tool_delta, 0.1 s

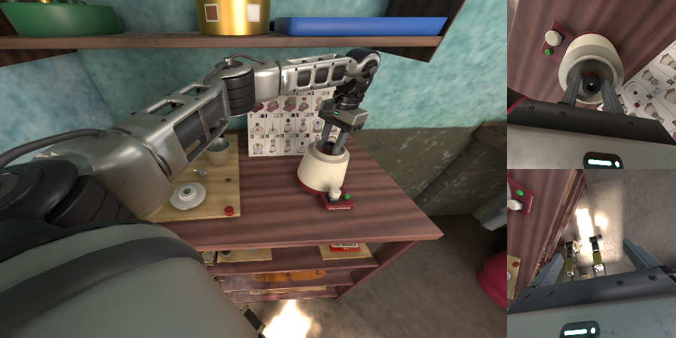R 332 177 72, 0 100 0, 75 0 -66, 110. L 232 286 432, -1 100 0, -48 0 88, 39. Head 42 42. Camera 434, 0 66 75, 100 0 0

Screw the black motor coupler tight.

R500500500500500500500 L499501496500500487500 E499500
